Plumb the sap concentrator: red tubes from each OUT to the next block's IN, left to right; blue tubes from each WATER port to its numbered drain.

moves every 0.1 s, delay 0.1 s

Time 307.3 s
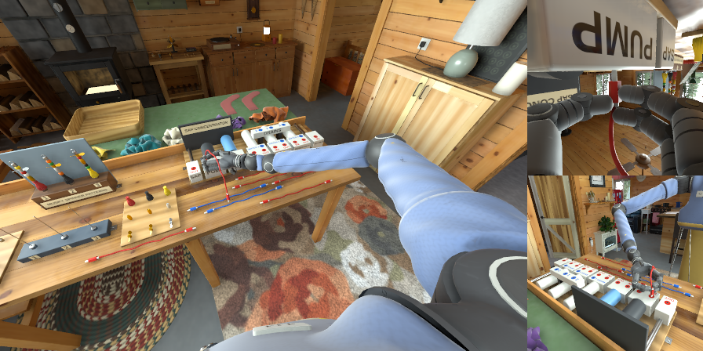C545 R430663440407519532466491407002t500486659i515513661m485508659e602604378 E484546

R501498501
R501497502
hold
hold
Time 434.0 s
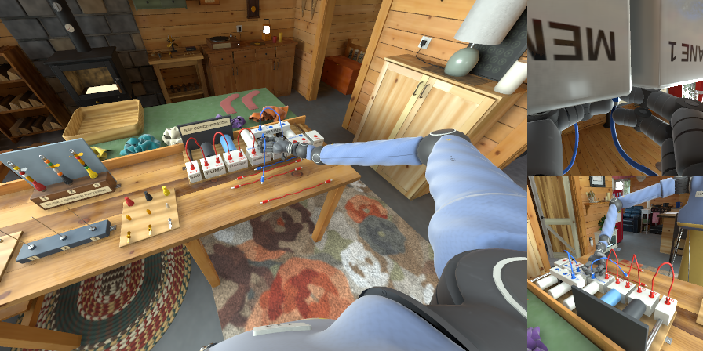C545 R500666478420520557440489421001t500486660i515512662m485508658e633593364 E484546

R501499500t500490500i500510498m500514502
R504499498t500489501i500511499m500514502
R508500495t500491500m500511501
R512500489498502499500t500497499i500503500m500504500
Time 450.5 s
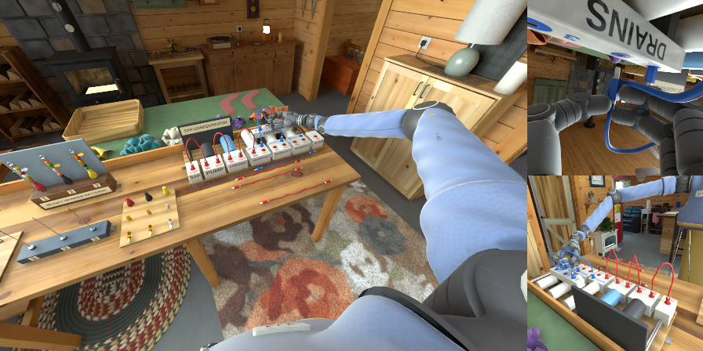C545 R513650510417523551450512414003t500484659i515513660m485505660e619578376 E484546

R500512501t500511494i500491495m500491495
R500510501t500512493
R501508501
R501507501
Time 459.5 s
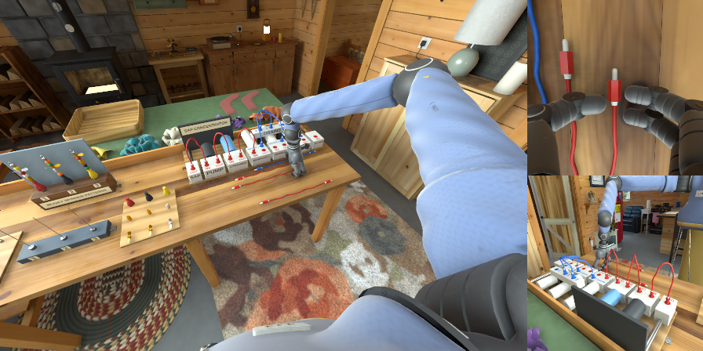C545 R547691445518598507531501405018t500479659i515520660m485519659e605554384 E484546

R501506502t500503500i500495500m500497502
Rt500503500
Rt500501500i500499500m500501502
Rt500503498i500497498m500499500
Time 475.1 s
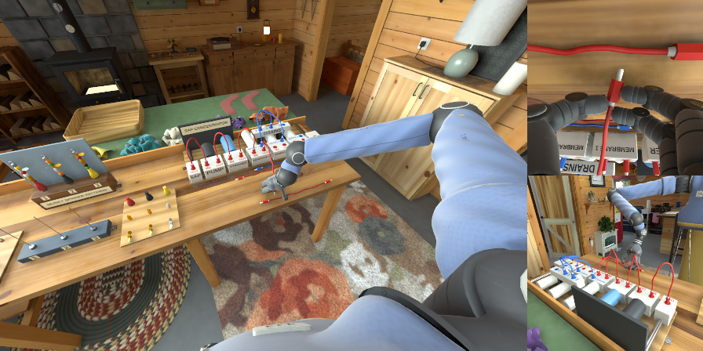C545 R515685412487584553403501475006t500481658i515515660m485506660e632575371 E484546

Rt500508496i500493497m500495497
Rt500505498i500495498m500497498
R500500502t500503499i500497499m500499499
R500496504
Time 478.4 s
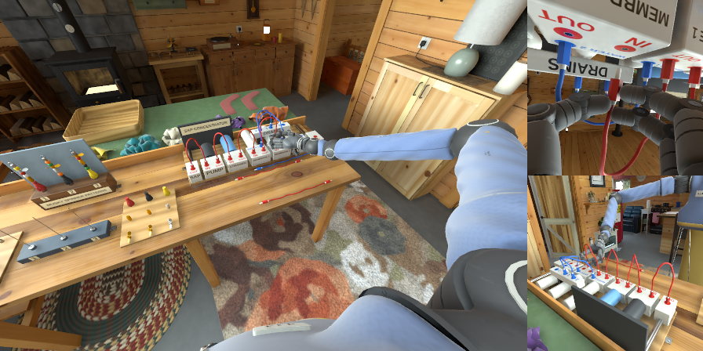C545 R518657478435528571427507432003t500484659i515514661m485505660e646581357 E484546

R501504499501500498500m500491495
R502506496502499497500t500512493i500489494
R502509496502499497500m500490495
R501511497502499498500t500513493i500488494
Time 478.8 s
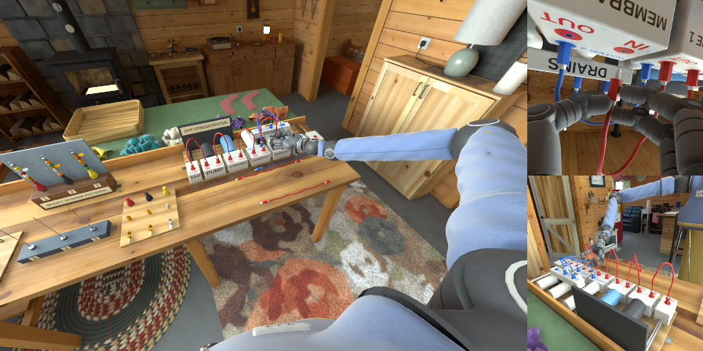C545 R519658477436528571428510431003t500484659i515514661m485505660e647581357 E484546

R500511499501499499500t500513492m500490494
R500511501t500514492m500489494
R501510502i500487493
R501510501t500515491m500489493
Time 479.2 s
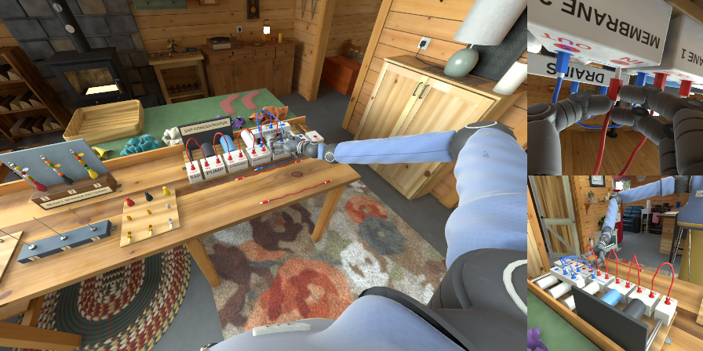C545 R519661476435528571429512431003t500484659i515514661m485505660e646582357 E484546

R501508501i500486492m500488493
R500506501
Rt500516490i500485492
R501505501m500487492
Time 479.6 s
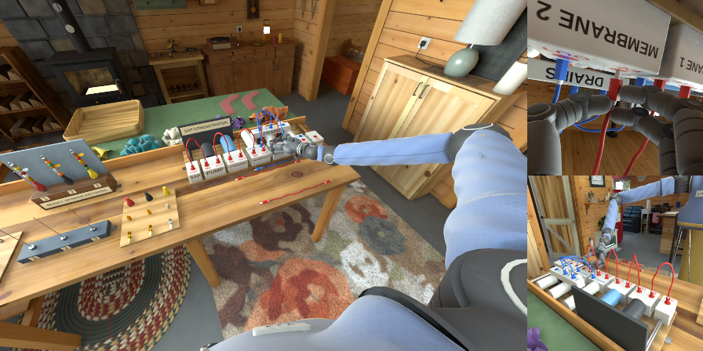C545 R519663476435528571429512431002t500484659i515514661m485505660e645584358 E484546

Rt500517490
Rt500517489i500484491
Rt500518489m500486492
R501507501i500483490m500486491
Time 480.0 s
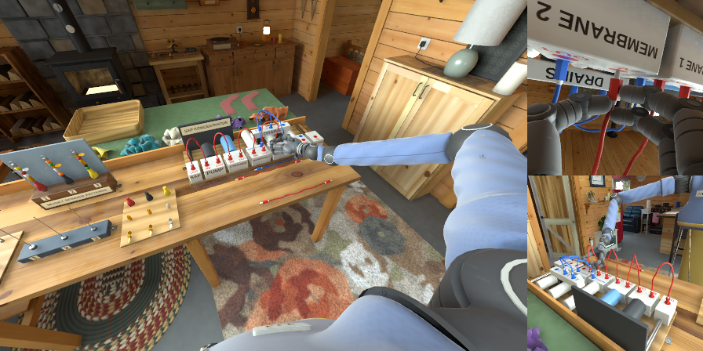C545 R519663476435528571429512431002t500485659i515514661m485504660e646584358 E484546

R501510501
R501512501498501501500t500519488m500485491
R501514501
R500514501498501502500t500520487i500482489m500485490
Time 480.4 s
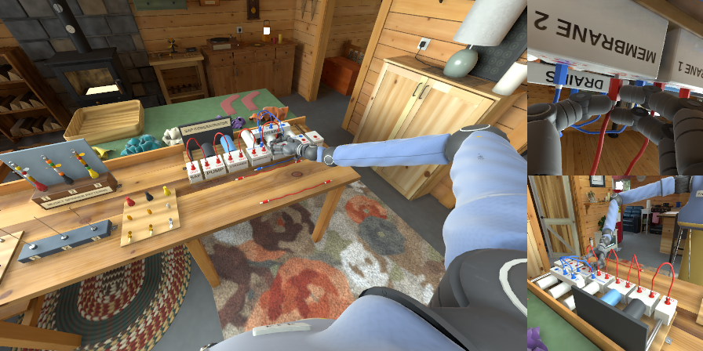C545 R519665477436528571428511431002t500485659i515514661m485504660e645585359 E484546

R501516501497501502500
R501519501497500502500i500481489m500484490e501498500
R501521501497500502500t500521486m500484489
Rm500483489
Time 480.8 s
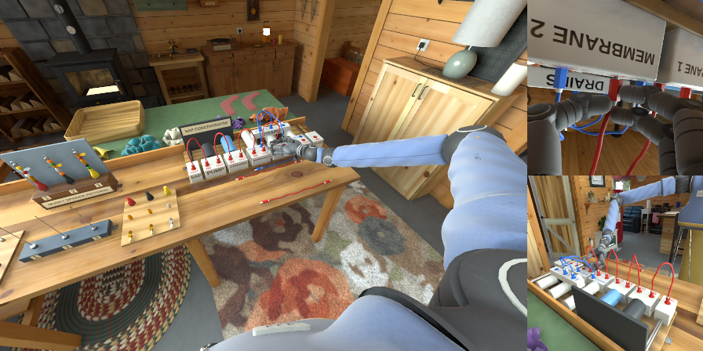C545 R519666478435528571428508431002t500485659i515514661m485504660e645585361 E484546

hold
Rt500522485i500480488
hold
R500515500
R501508500
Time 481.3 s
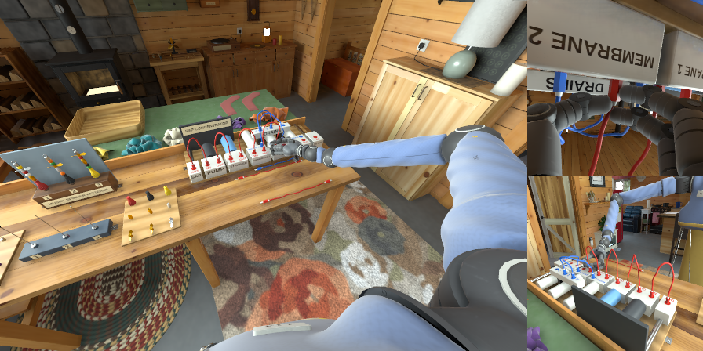C545 R520666479435528571427506432001t500485659i515514661m485504660e644586362 E484546

R501501501
R501499501
hold
R500499501
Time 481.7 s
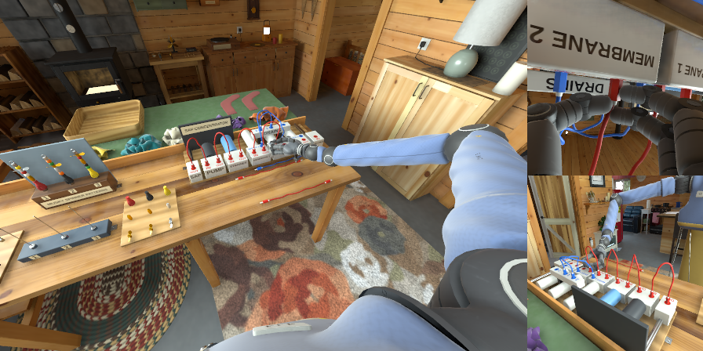C545 R519666477435529571427506431001t500485659i515514661m485504660e645585359 E484546

hold
hold
R500500499500500500500
hold
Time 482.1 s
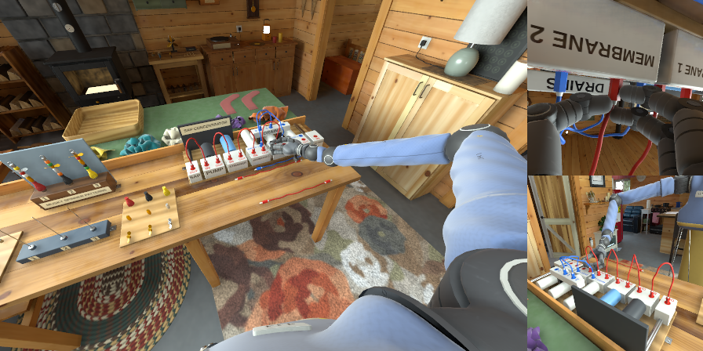C545 R519666476436529571427506432001t500485659i515514661m485504660e645584357 E484546

R500501500t500522484i500479487m500482488
hold
Rt500521485i500480488m500484489
R500500501t500512492i500490493m500495494
Rt500498498i500502497m500511499
R501500501t500491500i500509499m500518500
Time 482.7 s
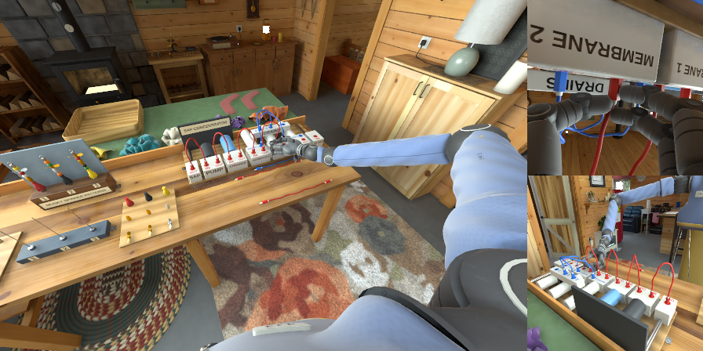C545 R518666475436529571427506432001t500485659i515514661m485504660e645584357 E484546

Rt500490500i500510499m500518500
Ri500508501m500512501
Rt500497500i500503500m500504500
hold
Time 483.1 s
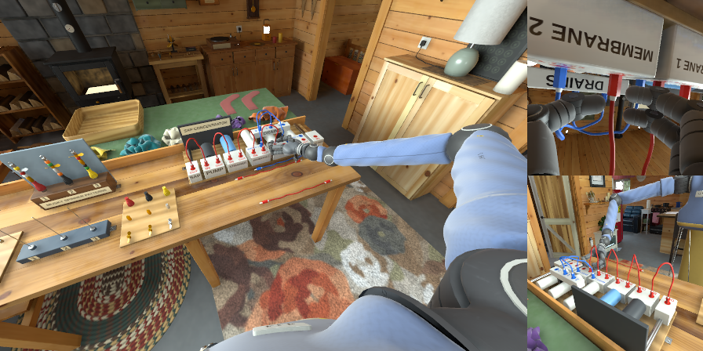C545 R519664475435528571427506431024t500476658i515523660m485523660e645584357 E484546

R501504502t500501500m500499500
hold
R502502501
R504501498
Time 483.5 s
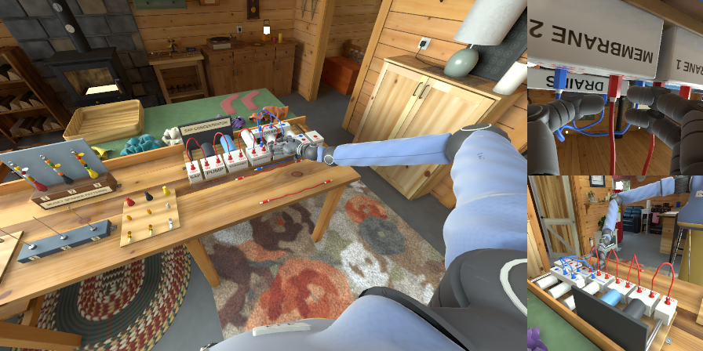C545 R519665476435529571427506432025t500476658i515523660m485523660e645584358 E484546

R506499495
R511498492499500500500
R518497492496501498500t500493500i500507500m500507500
R529496493490503494500t500490500i500510500m500510500
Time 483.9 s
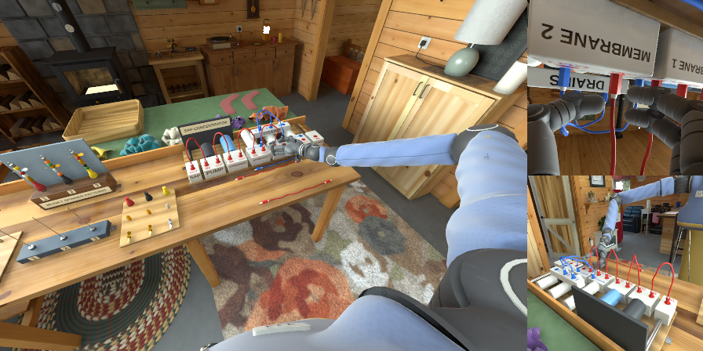C545 R521664473436529571427506432024t500476658i515523660m485523660e648583355 E484546

R538498497485504490500
R543500503480504486500e516459492
R545503508476505484500
R546504512474506482500
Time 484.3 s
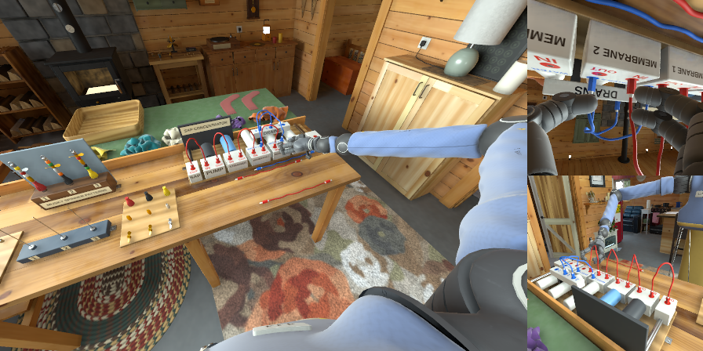C545 R535662471444550566424502435043t500467658i515532660m485532660e655572351 E484546

R548506514473507481500
R550505516472507480500e471465529
R553505516470508480500e458464537
R550505515471508480500
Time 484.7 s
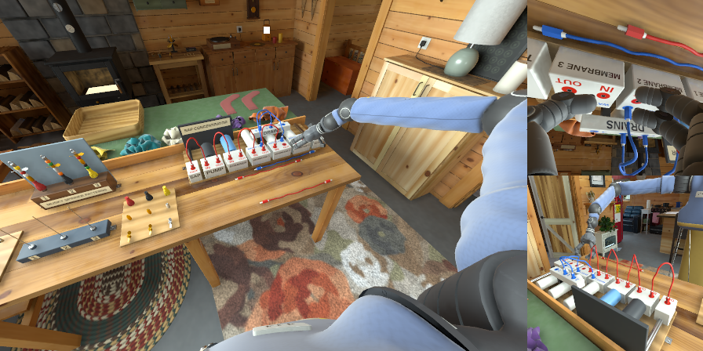C545 R556664475465582546419498441044t500466658i515533660m485533660e649559358 E484546

R544506514474507481500
R537509511477506483500
R529508510482505486500
R519508506488504490500
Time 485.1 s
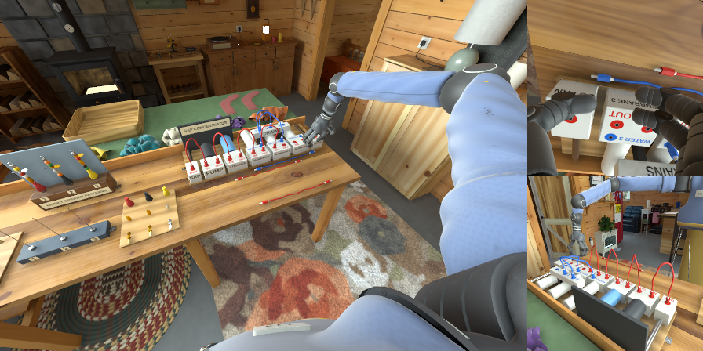C545 R576669478489599514413497450044t500466658i515533660m485533660e626553373 E484546

R510508503493503494500
R505507502
hold
hold
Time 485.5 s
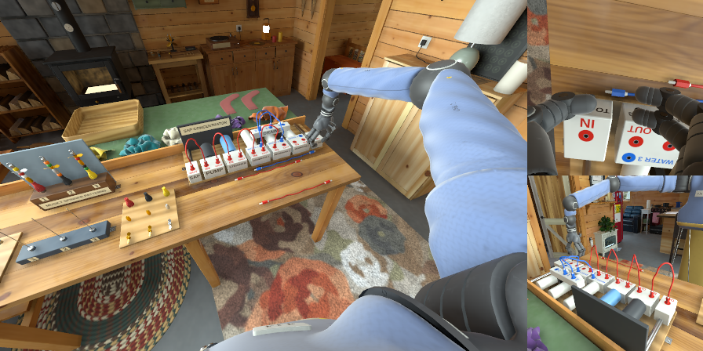C546 R581671478498600502411499454044t500466658i515533660m485533660e614554379 E484546

hold
R500503502
hold
R500504502
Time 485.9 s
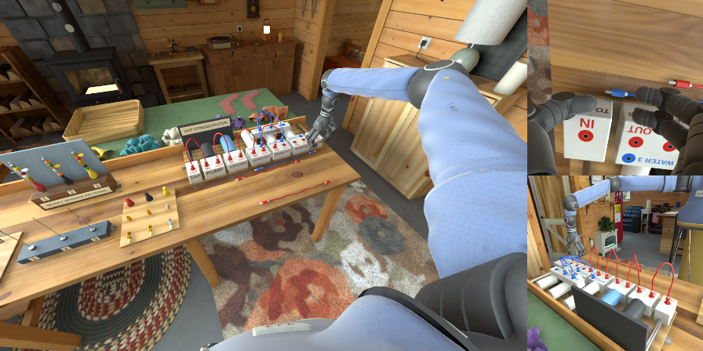C545 R581671479499600502411500454044t500466658i515533660m485533660e613554380 E484546

R499510504
R498518506500499500500
R496528507
R496534507499499499500
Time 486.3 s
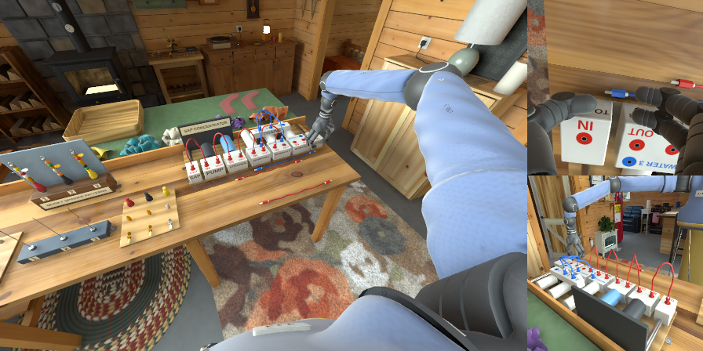C545 R581674480499600502412500453044t500466658i515533660m485533660e611556381 E484546

R497535506e486512505
R498531505e493509502
R501523502e500505499
R501515501e502501497
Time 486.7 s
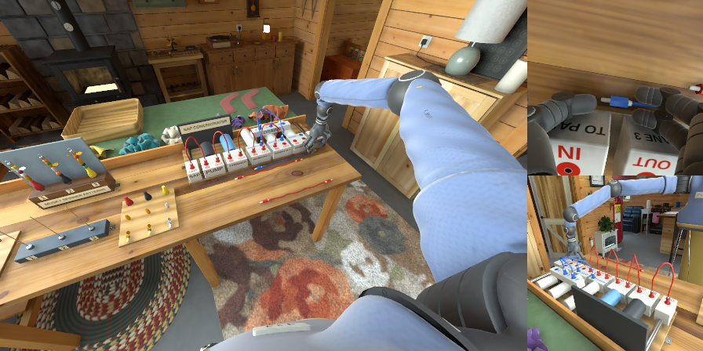C545 R579685482500600501412500452044t500466658i515533660m485533660e604560384 E484546

R502510499e505497496
R503510494e511498495
R506506489m500501502e520494491
R508507484e526494489
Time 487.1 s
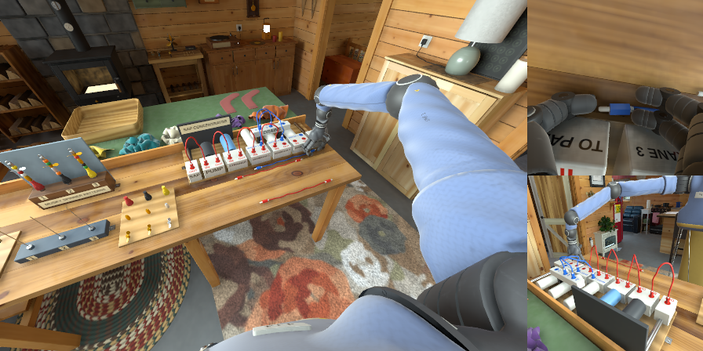C545 R580689481500600501412500453044t500466658i515533660m485532658e605563383 E484546

R512506479m500502503e533490485
R514507475m500503503e537490484
R514507473e538491482
R514506472m500504503e536490480
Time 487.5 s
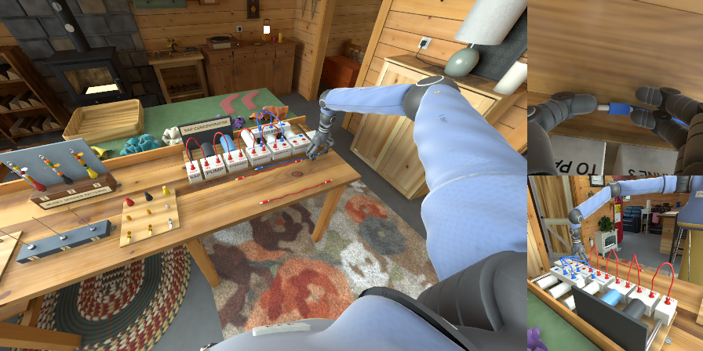C545 R583690473499600502412500453043t500466658i515533660m485530658e616562379 E484546

R513504474m500505504e531490484
R511502480m500506504e525490485
R506498488e517490491
R503490495499499500500t500505500i500497500m500503502
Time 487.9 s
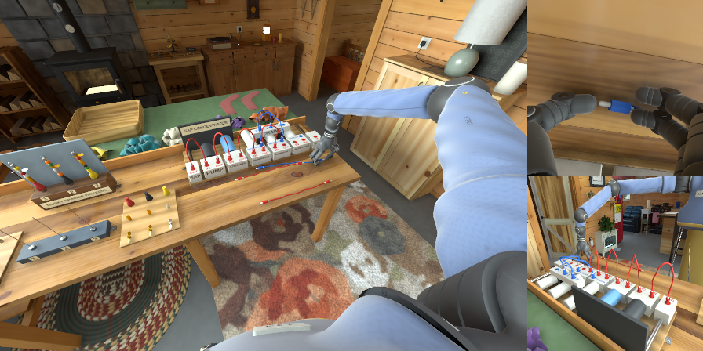C545 R588690463499600502412500453043t500466658i515533660m485531659e628560373 E484546

R498486500499492499500t500506500i500490500m500500501
R494488500498483497500i500490500m500501500
R490490501497473495500t500504500i500495500
R487495500496465493500i500497500
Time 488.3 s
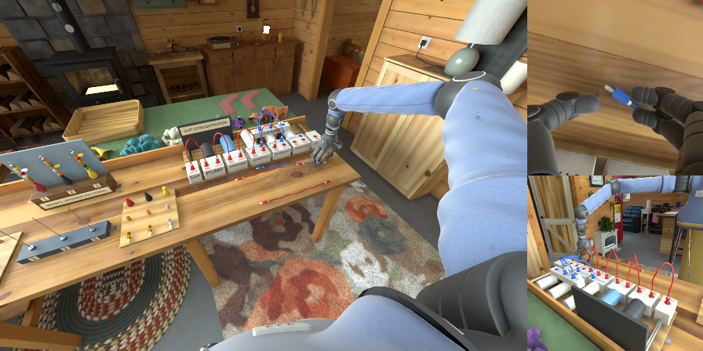C545 R587685461501600501418501442036t500471658i515526660m485534661e628557372 E484546

R486498500496462493500
R486499500496462493500t500502500e477478511
R488500500497463493500t500502500e478479510
R489499501497466493500t500499500
